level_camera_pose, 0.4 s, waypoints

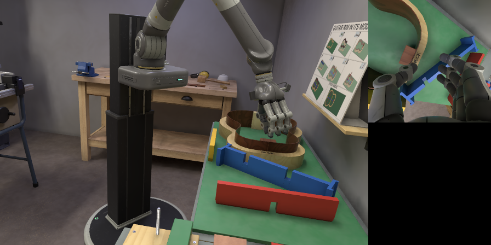R 349 322 964, 27 94 -22, 22 -28 -94, 51, tips 0 -43 176, 30 32 178, 0 31 178, -30 31 178. Base. Camera 1346, 2 32 95, 100 -7 0
R587581491527594478522472406051t500500500i500500500m500500500r500500500 B500500500

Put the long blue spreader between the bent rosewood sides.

R586580486527593474485478404037t500509500i500497500m500497500r500499500
